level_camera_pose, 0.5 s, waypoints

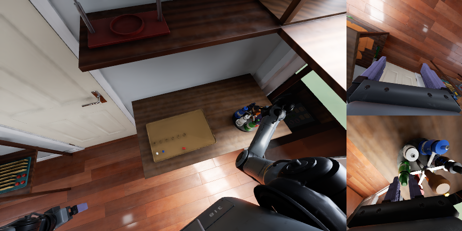R 568 779 316, 0 100 0, 13 0 99, 26. L -447 690 -168, 0 100 0, -85 0 -52, 94. Base. Head -31 66. Camera 942, 0 91 41, 100 0 0
R642695329500600500513500599026 L388673208500600500415500448094 B500500500 E500500

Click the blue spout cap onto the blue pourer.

R632686329500600500503500600034 E501500
